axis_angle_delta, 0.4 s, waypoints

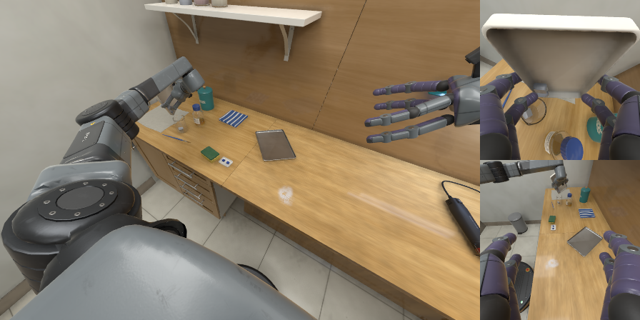R 615 -61 445, 2 85 -53, 100 -3 0, 151, tips 22 -87 176, 22 87 176, -22 87 176, -22 -87 176. L 651 857 215, 2 84 -54, 87 25 42, 125, tips 22 72 175, 22 -72 174, -22 -52 176, -22 52 176. Camera 116 43 674, 56 36 -75, 54 -84 0

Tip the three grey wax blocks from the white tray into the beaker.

right position: 0.0 0.0 0.0
left position: 0.8 -2.4 -0.8; rotation: 0.95 0.30 -0.01 14.5; gripper: 10.9; thumb: 0.0 -2.2 0.1; index: 0.0 3.5 0.0; middle: 0.0 1.7 -0.2; ring: 0.0 -1.7 -0.2
